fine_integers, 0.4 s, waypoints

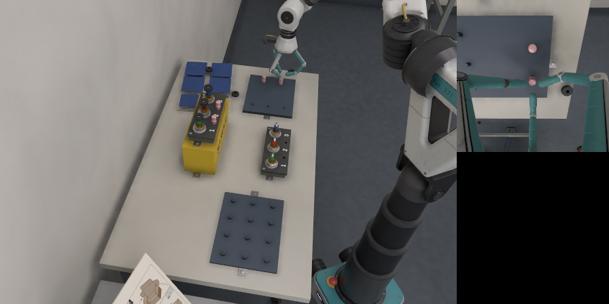R 56 -719 35, 0 0 -100, -87 -50 0, 24, tips 0 -19 167, 16 9 167, -16 10 167. Base. Camera 743 461 1063, -25 -63 -74, -94 35 2
5603,-71870,3516,-27171,15703,47,2432,0,-1864,16734,1615,920,16735,-1572,965,16707,0,0,0

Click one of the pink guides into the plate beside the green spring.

5945,-71893,-293,-27177,15717,50,2417,0,-1851,16718,1582,894,16721,-1583,963,16699,3,-1,1
